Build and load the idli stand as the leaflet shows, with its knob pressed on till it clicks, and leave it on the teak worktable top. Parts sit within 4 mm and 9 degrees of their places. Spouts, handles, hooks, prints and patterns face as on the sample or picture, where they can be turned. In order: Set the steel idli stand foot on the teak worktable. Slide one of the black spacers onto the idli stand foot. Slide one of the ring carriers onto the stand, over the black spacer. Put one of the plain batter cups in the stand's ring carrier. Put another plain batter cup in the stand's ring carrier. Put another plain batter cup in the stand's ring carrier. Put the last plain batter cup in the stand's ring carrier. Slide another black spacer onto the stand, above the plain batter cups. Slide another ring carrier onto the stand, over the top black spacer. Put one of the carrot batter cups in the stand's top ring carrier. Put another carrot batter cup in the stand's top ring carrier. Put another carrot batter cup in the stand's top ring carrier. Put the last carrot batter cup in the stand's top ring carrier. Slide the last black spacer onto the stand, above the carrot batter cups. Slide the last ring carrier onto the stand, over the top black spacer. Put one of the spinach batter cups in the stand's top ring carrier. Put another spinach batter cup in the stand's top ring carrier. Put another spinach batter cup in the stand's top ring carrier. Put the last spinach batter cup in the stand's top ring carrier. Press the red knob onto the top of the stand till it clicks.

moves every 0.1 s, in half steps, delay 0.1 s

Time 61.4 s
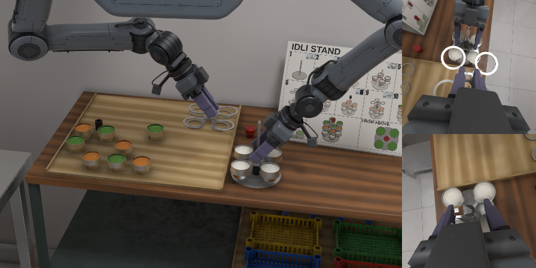C530 R544747648440580509515500599064e621635606 L516716648560580491485500401019e398663645

R523474497 L530498499
R538460496500500494500 L551494498
R552454496499500487500 L566492499
R571466498497500480500 L578488499
R585482501497500475500 L583488500501502501500
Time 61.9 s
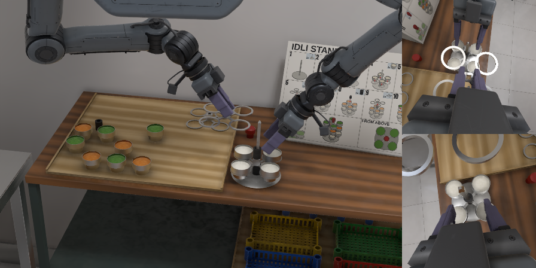C530 R554738647446584508515500599064e627625607 L529715648560580490485500401019e408666646

R589498500496500473500 L581496497
R588510501496500476500 L572504497
R568516501497500483500 L551508498
R545516501497500489500 L534510500
R523510500499500493500 L516506502
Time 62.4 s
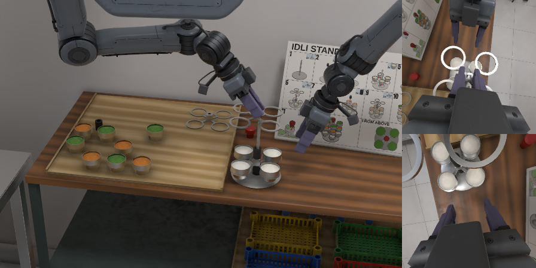C530 R576739646464593506515500599064e632614609 L548715647559580490484500401019e428667648

hold
L499500499
hold
hold
L500504500500500497500
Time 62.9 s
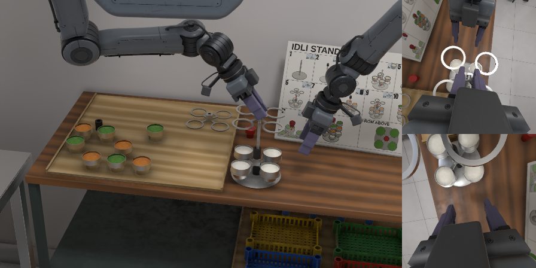C530 R578740647466594505515500599064e632614609 L549716647559580490484500401019e430667648

L500510500500498497500
L500516500
L501518501
L501530501
L499546499
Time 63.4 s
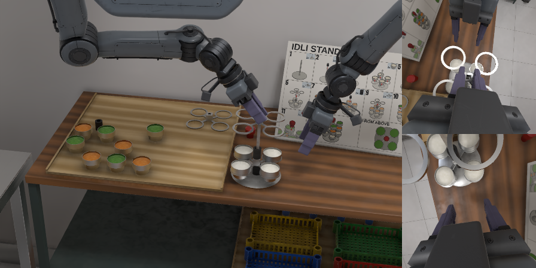C530 R578740647466594505515500599064e632614609 L549720647560579491485501401019e429668648

L499558499
L499564499
L500560500
L499550499
L500532500
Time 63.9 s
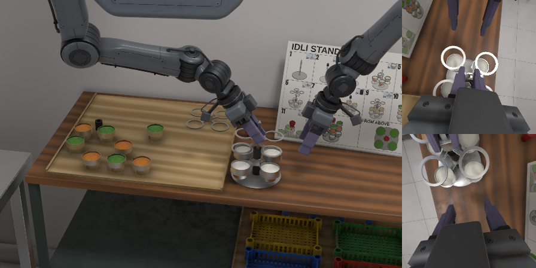C530 R578740647466594505515500599064e632614609 L549736647560579491484501401019e431668646

L500516500
hold
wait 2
L500502500500500500540
L500502500500500500540
L500502500500500500540
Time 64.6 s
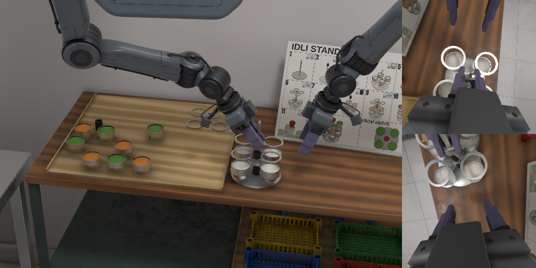C530 R578740647466594505515500599064e632614609 L549739647560579491484500401019e432668646

L500502500500500500540
L501500499500500500528
hold
hold
hold
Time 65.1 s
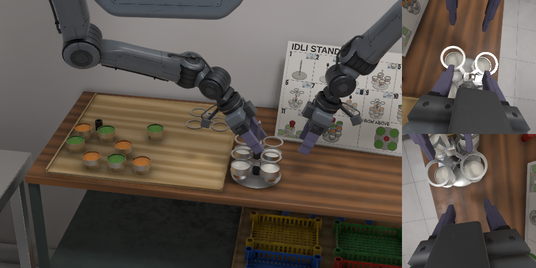C530 R578740647466594505515500599064e632614609 L549740647560579491484500401063e432668646

R489500500 L493490501e489498508
R469498500 L480474503
R442492501 L455466505500496500500
R418484499 L428466506500490503500
R402478497 L407478505501486507500
